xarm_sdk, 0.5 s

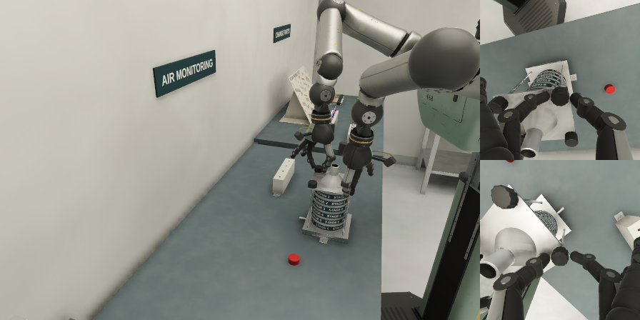R 440 -75 191, -3 9 -100, 51 -85 -9, 29, tips 0 -24 145, 23 101 131, 0 23 147, -23 99 132. L 382 68 189, 2 -8 -100, 64 77 -5, 30, tips 0 24 145, 23 -101 130, 0 -23 146, -23 -101 130. Base. Camera 721 896 681, -2 -90 -43, -100 3 -1
right.set_servo_cartesian([439.9, -74.6, 191.1, -174.9, -1.1, 31.0])
right.set_gripper_position(197)
right.move_thumb(0.0, -24.0, 144.6)
right.move_index(23.0, 100.9, 130.5)
right.move_middle(0.0, 23.0, 146.6)
right.move_ring(-23.0, 98.8, 132.5)
left.set_servo_cartesian([382.0, 67.9, 189.2, -176.9, 3.9, 140.6])
left.set_gripper_position(200)
left.move_thumb(0.0, 24.4, 145.2)
left.move_index(23.0, -100.6, 130.5)
left.move_middle(0.0, -23.0, 146.0)
left.move_ring(-23.0, -101.0, 130.2)
base.move(0.0, 0.0, 0.0)

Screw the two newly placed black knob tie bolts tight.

right.set_servo_cartesian([439.9, -74.3, 191.5, -175.0, -0.8, 32.7])
right.set_gripper_position(201)
right.move_thumb(0.0, -24.5, 144.6)
right.move_index(23.0, 101.7, 129.8)
right.move_middle(0.0, 23.2, 146.6)
right.move_ring(-23.0, 103.0, 128.4)
left.set_servo_cartesian([382.1, 67.7, 189.2, -176.0, 2.6, 159.5])
left.move_thumb(0.0, 24.2, 145.1)
left.move_index(23.0, -101.7, 129.3)
left.move_middle(0.0, -22.4, 145.7)
left.move_ring(-23.0, -102.3, 128.7)
base.move(0.0, 0.1, 0.0)
